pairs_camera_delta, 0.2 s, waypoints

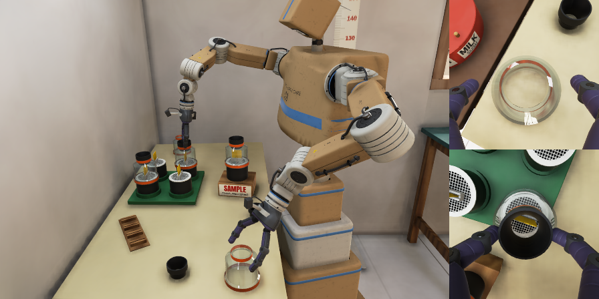R -170 -32 1391, -10 93 34, -21 -36 91, 53, tips 0 -34 145, 0 36 146. L 47 272 869, -55 83 6, -41 -33 85, 105, tips 0 61 146, 0 -60 147. Base. Camera 1431, -4 -93 -37

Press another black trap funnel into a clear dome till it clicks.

R: position x=+1 y=+3 z=+1 rotation rx=+0.1 ry=+0.1 rz=-0.2 grip=+5 thumb thumb_x=+0 thumb_y=-3 thumb_z=+0 index index_x=+0 index_y=+4 index_z=+0 | L: position x=+1 y=+20 z=+9 rotation rx=+0.0 ry=+0.0 rz=+0.2 grip=-2 thumb thumb_x=+0 thumb_y=-4 thumb_z=+0 index index_x=+0 index_y=+3 index_z=+0 | base forward=+0 left=+0 turn_left=+0.0
